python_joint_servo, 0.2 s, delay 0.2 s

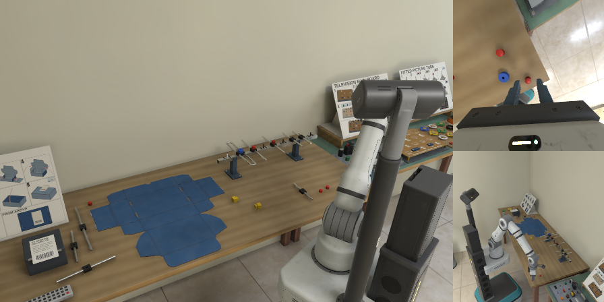R joints 79 29 106 0 45 -37, 155 -504 48, 0 0 -100, -67 -74 0, 34. Torso joints 386. Base. Camera -329 1009 1003, 58 -65 -49, -74 -68 2
arm.servo_j([1.385, 0.504, 1.859, -0.001, 0.779, -0.651])
arm.gripper.move(0.034)
torso.move(0.386)
base.move(0.000, 0.000, 0.000)

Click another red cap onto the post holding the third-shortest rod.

arm.servo_j([1.391, 0.546, 1.895, -0.001, 0.701, -0.656])
